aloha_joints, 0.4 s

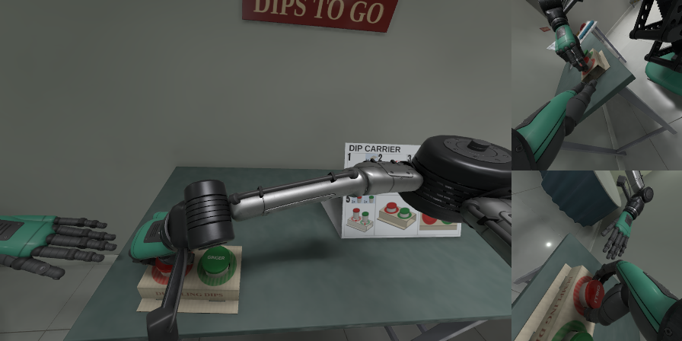R joints 115 27 -97 122 62 -55 25, 448 89 833, 31 -7 -95, 27 96 2, 53, tips 14 11 125, 24 78 125, 6 80 125, -10 43 56, -22 42 51. L joints 60 78 -43 97 126 -76 -88, 495 314 796, 15 -16 -98, 8 99 -15, 29, tips 55 -104 75, 27 -143 97, 5 -153 103, -17 -143 100, -40 -123 85. Torso joints 120. Base. Camera 228 -19 1171, 83 -20 -53, -19 -98 6
[1.040, 1.363, -0.757, 1.687, 2.194, -1.326, -1.540, 0.31, 0.055, -0.104, 0.075, 0.027, -0.143, 0.097, 0.005, -0.153, 0.103, -0.017, -0.143, 0.100, -0.040, -0.123, 0.085, 2.010, 0.478, -1.685, 2.124, 1.081, -0.960, 0.443, 0.55, 0.014, 0.011, 0.125, 0.024, 0.078, 0.125, 0.006, 0.080, 0.125, -0.010, 0.043, 0.056, -0.022, 0.042, 0.051, 0.120, 0.000, 0.000, 0.000]

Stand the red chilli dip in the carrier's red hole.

[1.040, 1.363, -0.757, 1.687, 2.194, -1.326, -1.540, 0.31, 0.056, -0.104, 0.075, 0.027, -0.143, 0.097, 0.005, -0.153, 0.102, -0.017, -0.146, 0.096, -0.040, -0.123, 0.085, 2.010, 0.478, -1.685, 2.124, 1.081, -0.960, 0.443, 0.69, 0.015, 0.006, 0.125, 0.024, 0.087, 0.125, 0.006, 0.087, 0.125, -0.010, 0.041, 0.061, -0.021, 0.039, 0.056, 0.120, 0.000, 0.000, 0.000]
